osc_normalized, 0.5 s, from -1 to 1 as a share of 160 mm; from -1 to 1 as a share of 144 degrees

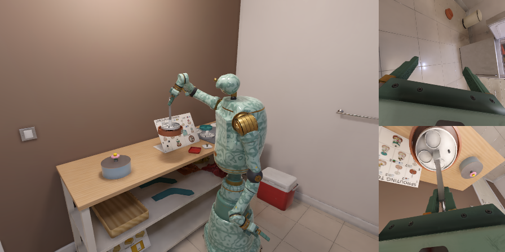R 448 -258 1318, 48 -13 -87, 26 97 -1, 14. L -76 325 589, -76 26 -60, -17 80 57, 110. Base. Camera 481 1252 1621, -11 -95 -30, -99 12 0

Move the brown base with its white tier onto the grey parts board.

[0.000, 0.000, 0.000, 0.000, 0.000, 0.000, 1.00, 0.000, 0.000, 0.000, 0.000, 0.000, 0.000, -1.00, -0.572, -0.264, -0.076]
